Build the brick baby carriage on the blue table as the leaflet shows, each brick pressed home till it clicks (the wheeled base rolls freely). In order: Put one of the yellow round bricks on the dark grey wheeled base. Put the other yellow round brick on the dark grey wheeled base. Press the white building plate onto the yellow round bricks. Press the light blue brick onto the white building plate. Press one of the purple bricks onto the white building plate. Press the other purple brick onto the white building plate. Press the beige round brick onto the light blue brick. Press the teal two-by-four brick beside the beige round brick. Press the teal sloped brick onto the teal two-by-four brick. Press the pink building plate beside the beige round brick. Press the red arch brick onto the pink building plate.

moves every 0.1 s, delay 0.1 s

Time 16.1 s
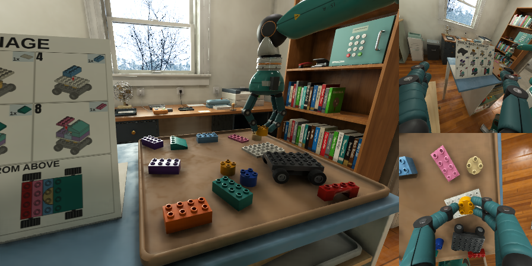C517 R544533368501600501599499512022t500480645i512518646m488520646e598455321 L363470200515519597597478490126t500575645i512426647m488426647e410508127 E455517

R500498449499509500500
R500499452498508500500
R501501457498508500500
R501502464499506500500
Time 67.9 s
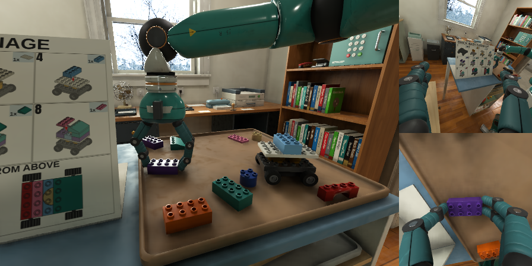C517 R482544338500600499600500499059t500460645i512537647m488537646e556474336 L363470200515519597597478490126t500575645i512426647m488426647e410508127 E455517

Rt500517497i500487498m500487498
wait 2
R503489500500501500500
R508479499500504500500
R516478499500510501500
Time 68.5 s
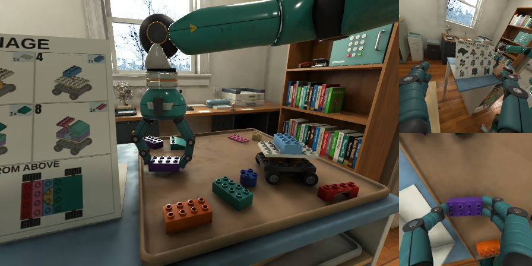C517 R483541339500600500600500497058t500461645i512537646m488537646e556473335 L363470200515519597597478490126t500575645i512426647m488426647e410508127 E455517

R523485498500515500500
R527489498500518500500
R527490498499518500500
R527491498499518500500
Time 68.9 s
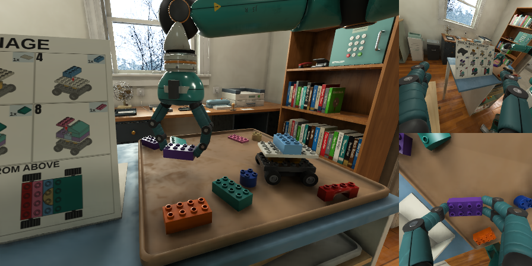C517 R492535338499600500597501475058t500461645i512537646m488537646e566468335 L363470200515519597597478490126t500575645i512426647m488426647e410508127 E455517

R527491498499518500500
R528491498499518500500
R528491498500518500500
R527492498500518500500
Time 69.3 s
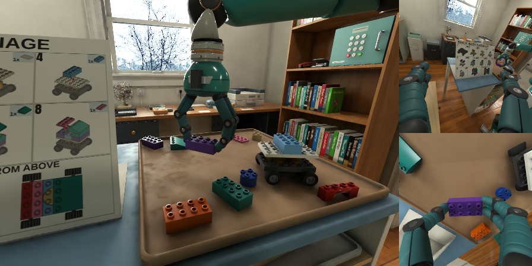C517 R504531337498600500587501450058t500461645i512537646m488537646e578464332 L363470200515519597597478490126t500575645i512426647m488426647e410508127 E455517

R527491498499518500500
R527491498499518500500
R527491498500518500500
R528491498500518500500
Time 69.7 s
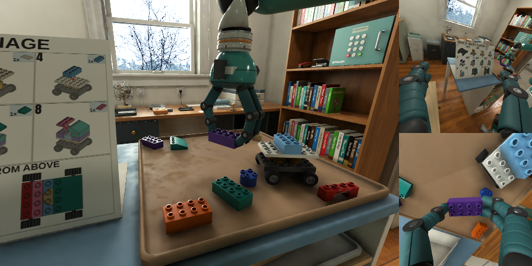C517 R516527336498600500570502429058t500461645i512537646m488537646e589458327 L363470200515519597597478490126t500575645i512426647m488426647e410508127 E455517

R528491498499518500500
R528491499499518500500
R527492499499518500500
R528494498500518499500
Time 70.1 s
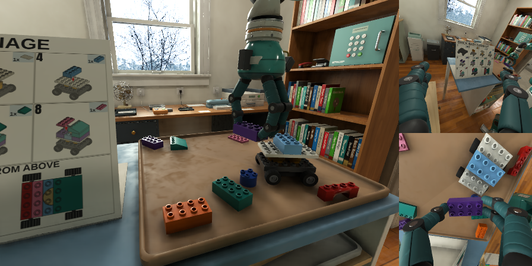C517 R528523335498600501549502413058t500461645i512537646m488537646e599452319 L363470200515519597597478490126t500575645i512426647m488426647e410508127 E455517

R529496498500518499500
R528498498500518500500
R529500498499518500500
R529501498499518500500
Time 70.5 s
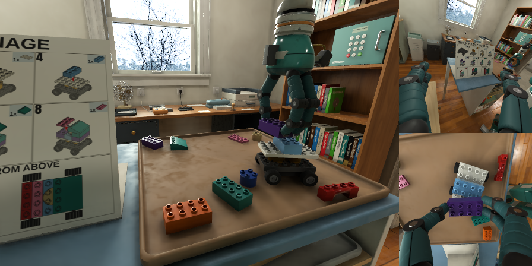C517 R540521334499600501523502403058t500461645i512537646m488537646e608446309 L363470200515519597597478490126t500575645i512426647m488426647e410508127 E455517

R528501499500518500500e516490476
R527501498500517500500e514492477
R523501498500514500500
R514500499500509500500
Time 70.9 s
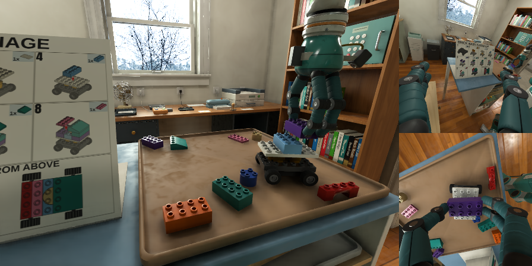C517 R552522333499600502498501400058t500461645i512537646m488537646e614441299 L363470200515519597597478490126t500575645i512426647m488426647e410508127 E455517

hold
hold
hold
R499506501
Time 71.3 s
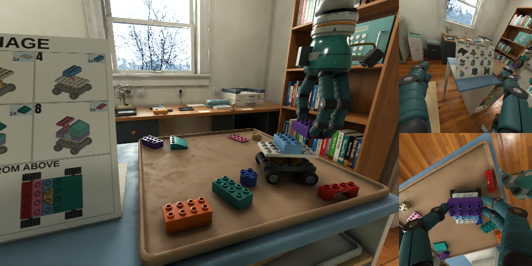C517 R554522333499600502493502400058t500461645i512537646m488537646e616440296 L363470200515519597597478490126t500575645i512426647m488426647e410508127 E455517

R499512501
R499514501500499499500
R499512500
R499507500
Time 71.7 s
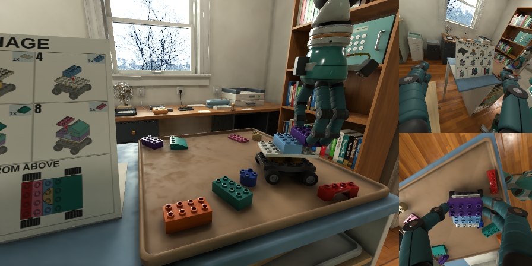C517 R553526334500600502494502400058t500461645i512537646m488537646e615440298 L363470200515519597597478490126t500575645i512426647m488426647e410508127 E455517

R500502500
R500500500
hold
hold
R499501500500501500500
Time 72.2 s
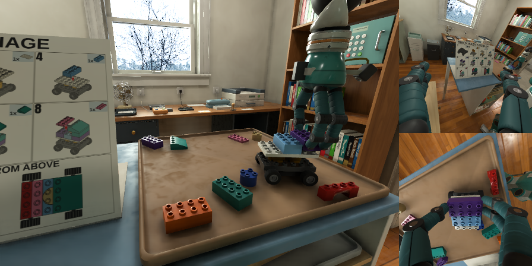C517 R553527333500600502494502400058t500461645i512537646m488537646e614441299 L363470200515519597597478490126t500575645i512426647m488426647e410508127 E455517

R498502500
R499502500501501500500
R500502500
R500503499
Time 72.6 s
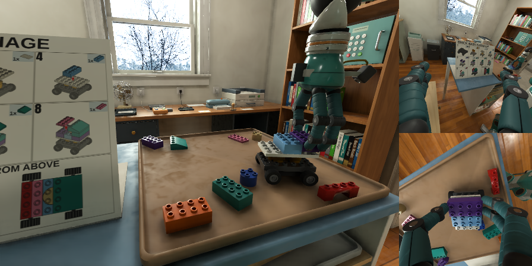C517 R553528334500600503492503400058t500461645i512537646m488537646e614441299 L363470200515519597597478490126t500575645i512426647m488426647e410508127 E455517

R500504499
R500505500
R500505500
hold
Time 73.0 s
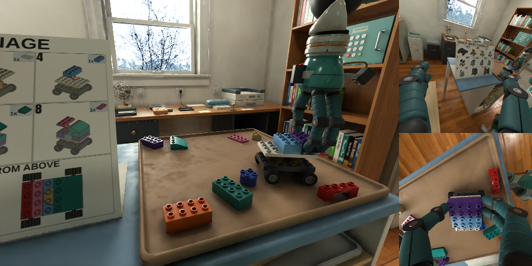C517 R553529334499600503492503400058t500461645i512536646m488536646e614441300 L363470200515519597597478490126t500575645i512426647m488426647e410508127 E455517

hold
R501505499
hold
hold
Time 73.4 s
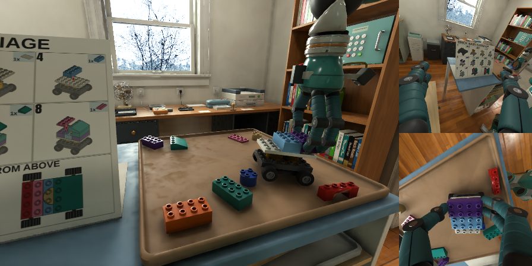C517 R553529334499600503492503400058t500461645i512536646m488536646e614441300 L363470200515519597597478490126t500575645i512426647m488426647e410508127 E455517

hold
hold
hold
hold
